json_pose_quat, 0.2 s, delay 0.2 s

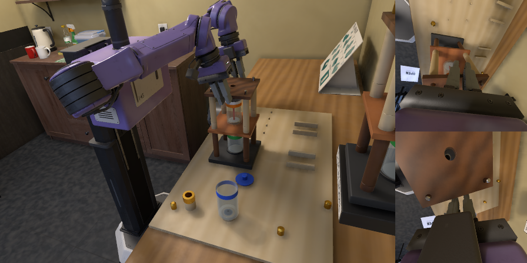R 456 -87 282, 27 10 -96, 96 -2 27, 13. L 453 88 278, 27 -12 -96, 96 5 27, 13. Base. Camera 696 -769 627, -38 76 -53, 92 39 -10
{"right": {"position": [0.456, -0.087, 0.282], "rotation": [0.061, 0.701, 0.698, 0.133], "gripper": 0.013}, "left": {"position": [0.453, 0.088, 0.278], "rotation": [0.140, 0.689, 0.710, 0.052], "gripper": 0.013}, "base": [0.000, 0.000, 0.000]}

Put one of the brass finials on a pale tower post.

{"right": {"position": [0.455, -0.103, 0.282], "rotation": [0.057, 0.700, 0.699, 0.136]}, "left": {"position": [0.453, 0.105, 0.278], "rotation": [0.143, 0.689, 0.709, 0.049]}}
